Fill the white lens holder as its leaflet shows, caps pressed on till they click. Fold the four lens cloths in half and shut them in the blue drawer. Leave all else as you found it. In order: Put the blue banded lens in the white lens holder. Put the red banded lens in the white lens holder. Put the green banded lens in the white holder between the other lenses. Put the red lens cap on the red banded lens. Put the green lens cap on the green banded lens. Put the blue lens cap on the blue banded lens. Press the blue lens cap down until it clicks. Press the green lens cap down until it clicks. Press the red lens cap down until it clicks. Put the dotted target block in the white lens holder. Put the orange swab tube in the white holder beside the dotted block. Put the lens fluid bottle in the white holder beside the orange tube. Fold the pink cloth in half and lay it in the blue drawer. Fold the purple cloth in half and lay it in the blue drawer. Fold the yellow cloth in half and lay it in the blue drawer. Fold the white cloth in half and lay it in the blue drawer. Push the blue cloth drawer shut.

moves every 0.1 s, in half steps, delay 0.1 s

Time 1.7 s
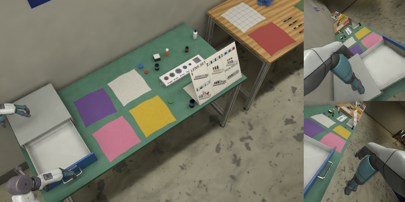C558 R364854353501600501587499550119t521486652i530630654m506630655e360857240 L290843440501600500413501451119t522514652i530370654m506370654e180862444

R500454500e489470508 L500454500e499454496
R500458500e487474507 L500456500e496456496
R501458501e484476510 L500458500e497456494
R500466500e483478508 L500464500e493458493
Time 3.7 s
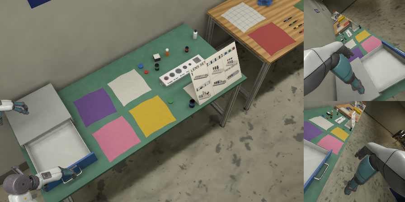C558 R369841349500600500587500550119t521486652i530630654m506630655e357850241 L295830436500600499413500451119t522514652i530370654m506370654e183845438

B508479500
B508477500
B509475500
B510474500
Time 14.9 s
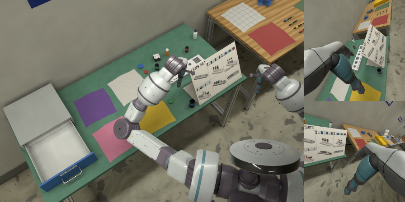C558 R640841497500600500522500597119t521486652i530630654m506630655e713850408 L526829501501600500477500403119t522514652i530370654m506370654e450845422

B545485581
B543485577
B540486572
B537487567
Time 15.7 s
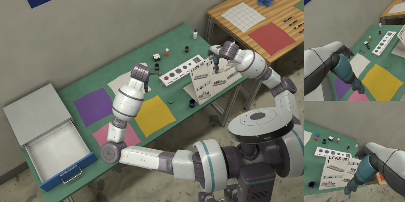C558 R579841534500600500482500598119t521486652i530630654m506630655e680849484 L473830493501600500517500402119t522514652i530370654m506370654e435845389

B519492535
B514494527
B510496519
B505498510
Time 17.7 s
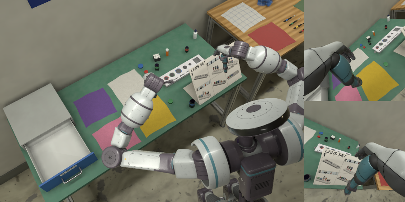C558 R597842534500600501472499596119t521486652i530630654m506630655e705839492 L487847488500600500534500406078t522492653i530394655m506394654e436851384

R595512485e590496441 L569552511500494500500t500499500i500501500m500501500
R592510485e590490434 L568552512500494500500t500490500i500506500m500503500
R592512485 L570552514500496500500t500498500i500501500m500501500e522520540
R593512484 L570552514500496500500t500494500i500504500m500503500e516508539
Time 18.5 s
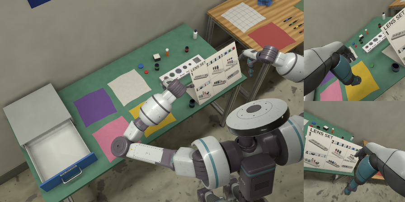C558 R635848528500600500474500597119t521486652i530630654m506630655e741834464 L515870494500600500541500409069t521486653i530397655m506397654e445862401

R592520485500506500500 L565554520500488500500e539526554
R592524483500506500500 L565556520500484500500e534512555
R591524484500508500500 L563554521500482500500e541518555
R591526484500508500500 L563556521500482500500e547524553
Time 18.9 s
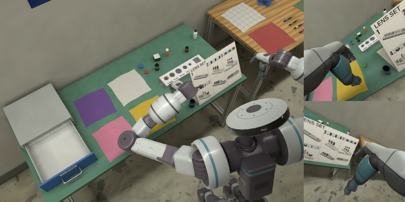C558 R654852524500600500478500598119t521486652i530630654m506630655e756824443 L529881498500600500550500413070t521487653i530397655m506397654e453868411

R589530483499506502500 L563560521500482500500e543514556
R590530481499506502500 L562556523500482500500e547512553
R590530481500506500500 L560554524500484500500e555526547
R582528483500506500500 L554552523500486500500e556534538
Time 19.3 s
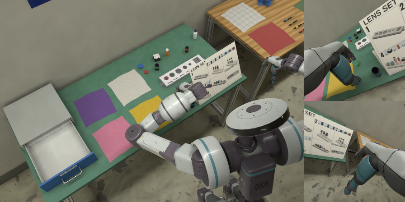C558 R673858521500600500483500599119t521486652i530630654m506630655e764806421 L542893503500600500561500421070t521487653i530397655m506397654e463872423

R570528487499506502500 L546548520502486501500e548528533
R550518492 L533532516502490501500e532512525
R531510496500502500500 L520520510500494500500e517500518
R514504497 L507508504
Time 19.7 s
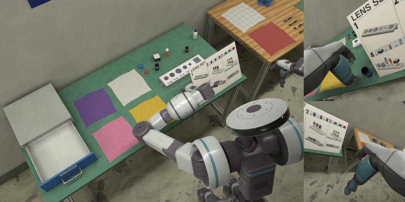C558 R686863518500600499486500599119t521486652i530630654m506630655e766793407 L550902506500600500567500426070t521487653i530397655m506397654e473877430

hold
L500500500
hold
hold
hold
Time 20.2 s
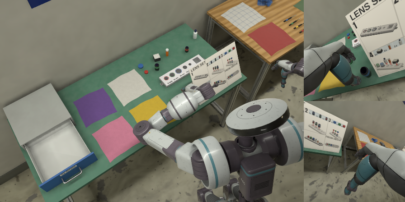C558 R687863518500600500486500599119t521486652i530630654m506630655e766792405 L551902507500600500568500427070t521487653i530397655m506397654e473877431

L503508502
L508516505
L515530510
L516540512
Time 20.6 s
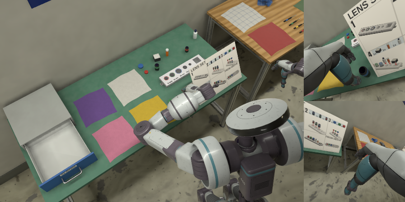C558 R687863518500600500486500599119t521486652i530630654m506630655e766792405 L552905507500600500568500427070t521487653i530397655m506397654e474878431

L512550510
L507550507e505514492
L504552500e502512489
L502548501
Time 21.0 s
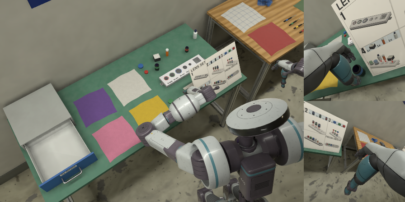C558 R687863518500600500486500599119t521486652i530630654m506630655e766792405 L554915509500600500568500427070t521487653i530397655m506397654e477881430

L500540500
L500526500
L500514500
hold
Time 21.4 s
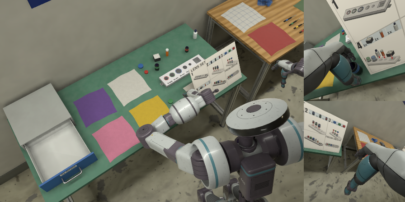C558 R687863518500600500486500599119t521486652i530630654m506630655e766792405 L555922509500600500568500426070t521487653i530397655m506397654e477884428

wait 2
Lt500498500i500501500m500502500
Lt500495500i500504500m500505500
hold
Lt500495500i500504500m500505500
Lt500496500i500505500m500505500
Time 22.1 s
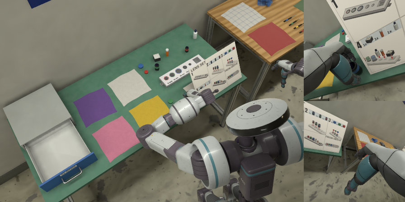C558 R687863518500600500486500599119t521486652i530630654m506630655e766792405 L555922509500600500568500426063t521484653i530400655m506401655e477884428

Lt500496500i500505500m500505500
Lt500497500i500506500m500505500
Lt500496500i500506500m500505500
Lt500496500i500506500m500505500
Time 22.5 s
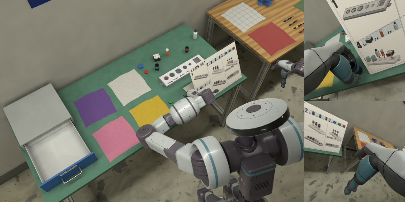C558 R687863518500600500486500599119t521486652i530630654m506630655e766792405 L555922509500600500568500426053t521479653i530405655m506406654e477884428

Lt500496500i500506500m500505500
Lt500496500i500506500m500505500
Lt500496500i500502500m500505500
Lt500495500m500505500
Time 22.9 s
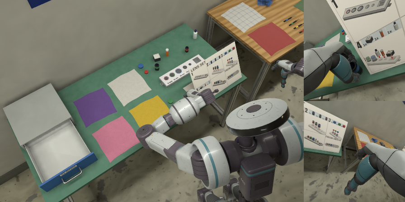C558 R687863518500600500486500599119t521486652i530630654m506630655e766792405 L555922509500600500568500427042t521475653i530412655m506412655e477884428

Lt500495500m499500500
Lt500499500m500499500
Lt500494499i500506499m500503499
Lt501488497i500511498m501507498
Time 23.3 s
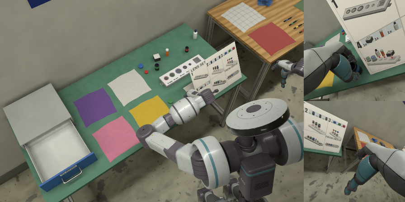C558 R687863518500600499486501599119t521486652i530630654m506630655e766792405 L555922509500600500568500426038t522471654i530413655m505413655e477884428

hold
Lt501487497i500510498m500507498
hold
hold
L498488496500502500500
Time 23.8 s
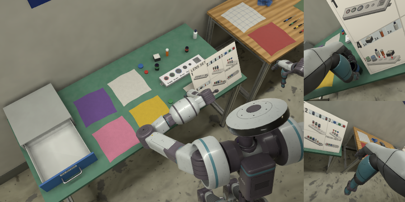C558 R687863518500600499486501599119t521486652i530630654m506630655e766792405 L555922509500600500568500426034t522470653i530416655m506416654e477884428

L494474494
L488452490502506501500
L482438484500512500500e467466496
L474438481500522500500t500485496i499510497e450456485
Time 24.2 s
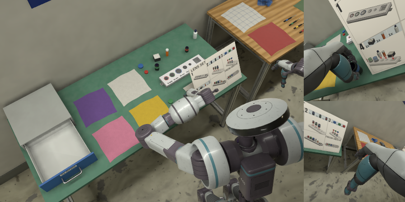C558 R687864518500600499486501599119t521486652i530630654m506630655e766792405 L553917508500600500566500425034t522470653i530416655m505416654e475883427

L465448480500532500500t501483496i499511497m501506498e438454470
L462460478498536499500t501481496i500513497m501507498e433458457
L459462479498538499500e432456450
L461468480500538500500e435456442
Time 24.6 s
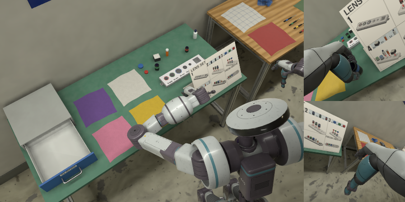C558 R687864518500600499486501599119t521486652i530630654m506630655e766792405 L547906504500600500550501413034t522470653i530416655m506416654e463874422

L461476480500538500500e440458438
L464484482500538500500e443460437
L466490483498538499500
L466494486499538497500
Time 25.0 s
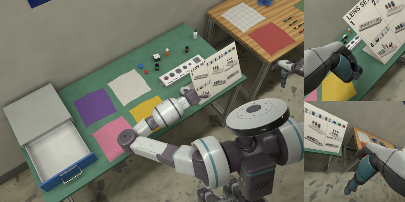C558 R687864518500600500486500599119t521486652i530630654m506630655e766792405 L539901500499600501525501403034t522470653i531416655m506416655e451865410

L465494487499538497500
L466496486498538499500
L467496488500538500500
L469498490501538498500
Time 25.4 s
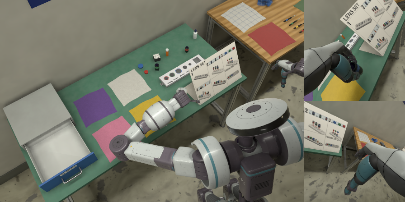C558 R687863518500600500486500599119t521486652i530630654m506630655e766792405 L532900497499600500497500400034t522470653i531416655m506416655e442858398

L469498492499538497500
L468498494499538497500e476462459
L468498494498536499500
L470498495498536499500
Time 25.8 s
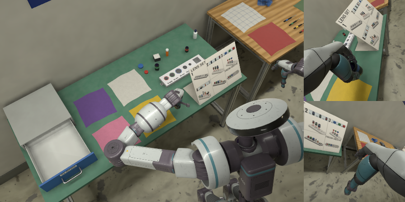C558 R687863518500600500486500599119t521486652i530630654m506630655e766792405 L526900495499600500470500405034t522470653i531416655m506416655e437851389

L472500496499538497500
L473498497501534498500
L479500499501528498500
R500500500 L486500500500520500500
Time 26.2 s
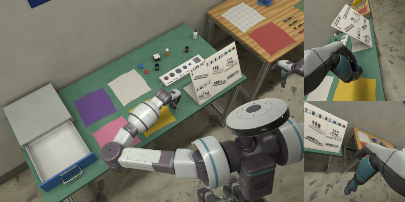C558 R687864518500600499486501599119t521486652i530630654m506630655e766792405 L520899494500600501447501415034t522470653i531416655m506416655e434846383

L490500501498514499500
hold
hold
hold
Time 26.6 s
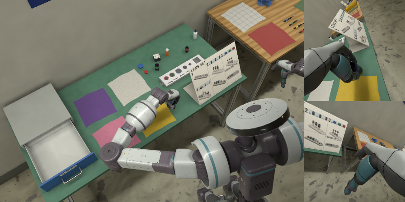C558 R687864518500600499486501599119t521486652i530630654m506630655e766792406 L518900494501600500438501422034t522470653i531416655m506416655e434845383

B502499500
B510497500
B521494500
B533491500
B543488500
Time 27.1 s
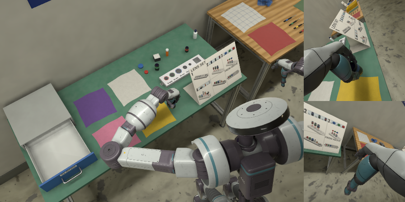C558 R687863521500600500486500599119t521486652i530630654m506630655e766792409 L518899497501600501438501421034t522470653i531416655m506416655e434845387

B551485499
R500502504500500500500 B558483499
R502500501 B563481500
B565481500
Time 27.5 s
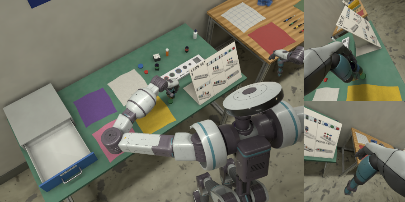C558 R687863543500600500486500599119t521486652i530630654m506630655e766792430 L518899519501600500438501422034t522470653i531416655m506416655e434845408

B566480500
R499502502 Lt503481496i498512497 B565481499
B561482500
B555484500
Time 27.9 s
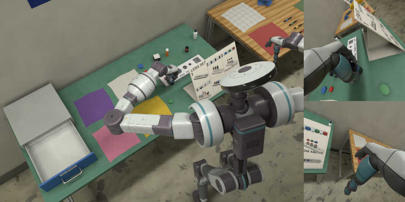C558 R688864572500600500486500599119t521486652i530630654m506630655e766792459 L519900548501600500438501422034t522470653i530416655m506416655e434845437

B548486500
B539489499
B529492500
L500496493502500501500 B518495500
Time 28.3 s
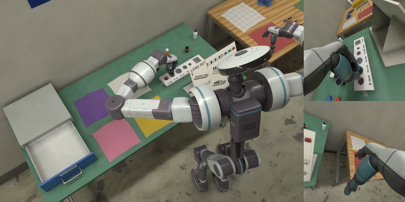C558 R688864594500600500487500599119t521486652i530630654m506630655e766792480 L519900570501600500438500422034t523470653i529416655m506417655e434845458

Lt500481495
hold
L502494494
hold
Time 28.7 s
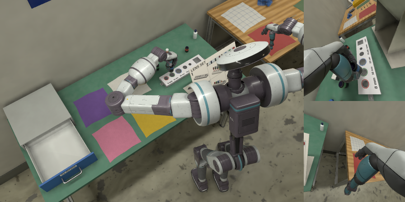C558 R688864598500600500486500599119t521486652i530630654m506630655e766792485 L519900574500600500438500422034t522470653i529416655m506417655e434845463

hold
hold
hold
hold
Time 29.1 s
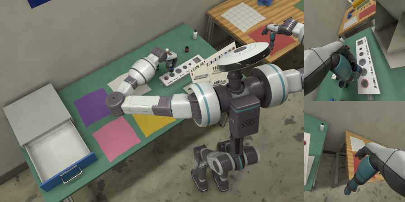C558 R688864598500600500487500599119t521486652i530630654m506630655e766792485 L519900574500600501438501422034t522470653i529416655m506416655e434845463

L501498498
L508500505
L518502513
L530506524
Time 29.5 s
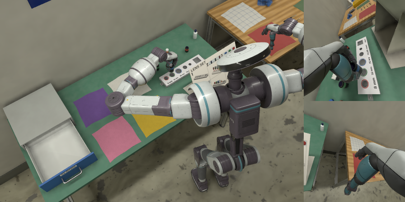C558 R688863598500600500487500599119t521486652i530630654m506630655e766792485 L519899574500600501438501422034t522470653i529416655m506417655e434846464

L538510529
L542518531
L538522529
L533528523
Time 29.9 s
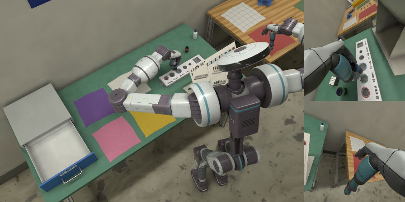C558 R688864598500600500487500599119t521486652i530630654m506630655e766792485 L526902580500600500438500422034t522470653i529416655m506416655e438850472

L526532519
L521540516500500500500
L517542511
L510536506
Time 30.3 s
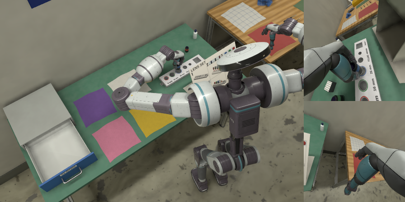C558 R688864598500600500487500599119t521486652i530630654m506630655e766792485 L532909584500600500438500422034t522470653i529416655m506416655e442855478

L505524503e502504504
L502512501t500482495e501498503
hold
hold
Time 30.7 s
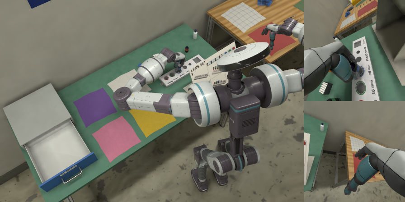C558 R688864598500600500487500599119t521486652i530630654m506630655e766792485 L534915585500600500438500422034t522470653i529416655m506416655e443857479

hold
hold
L502502501
L502506501
L502508501
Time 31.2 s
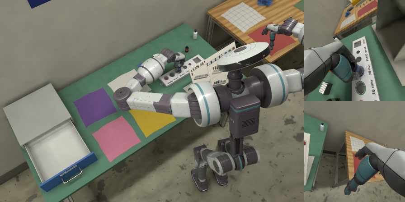C558 R688864598500600500487500599119t521486652i530630654m506630655e766792485 L534915585500600500438500422034t522470653i529416655m506416655e443857479

L500508500
L500508500
L500498500
L500496500
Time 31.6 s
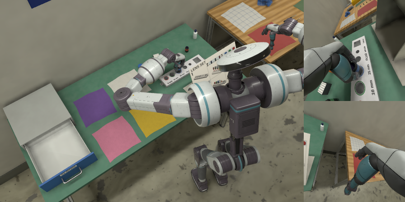C558 R688863598500600500487500599119t521486652i530630654m506630655e766792485 L534917585500600500438500422034t521470653i529416655m506417655e443858479

hold
hold
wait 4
L501500498
hold
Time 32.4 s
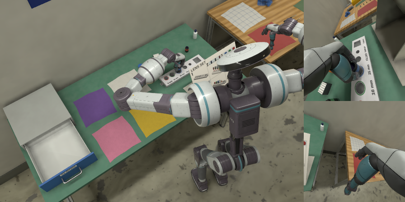C558 R688864598500600500487500599119t521486652i530630654m506630655e766792485 L534916585500600500438500422034t521470653i529416655m506416655e443858479

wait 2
L500500500
hold
L500502500
hold
L501502498
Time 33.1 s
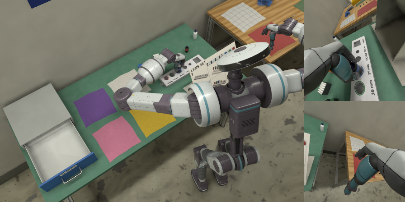C558 R688864598500600500487500599119t521486652i530630654m506630655e766792485 L534917585500600500438500422034t521470653i529416655m506416655e443858479

L500504500
L500504500
L500504500
L500504500
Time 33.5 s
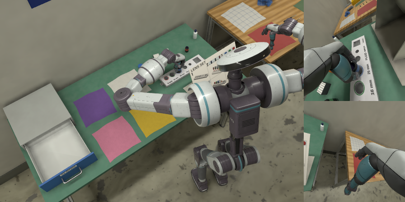C558 R688864598500600500487500599119t521486652i530630654m506630655e766792485 L534918585500600500438500422034t521470653i529416655m506416655e443859479

L500504500
L500504500
L500506500
L500506500
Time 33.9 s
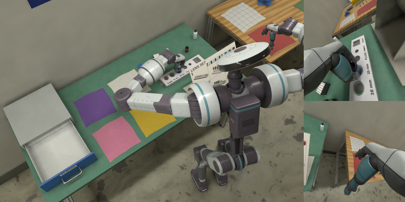C558 R688864598500600500487500599119t521486652i530630654m506630655e766792485 L534919585500600500438500422034t521470653i529416655m506416655e443859479

L500506500
L500506500
L500508500
L500508500
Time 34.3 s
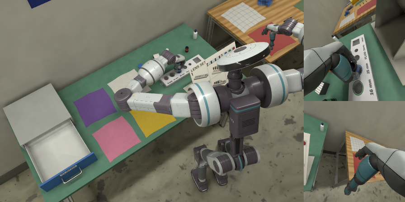C558 R688864598500600500487500599119t521486652i530630654m506630655e766792485 L534920585500600500438500422034t521470653i529416655m506416655e444860479

L500500500
hold
L500500500
hold
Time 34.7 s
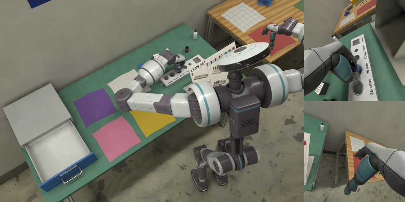C558 R688864598500600500487500599119t521486652i530630654m506630655e766792485 L534920585500600500438500422034t521470653i529416655m506416655e444860479

hold
hold
Lt500483497i500512497
Lt500492499i500506499m500504499
Lt500500499i499500500m500500501
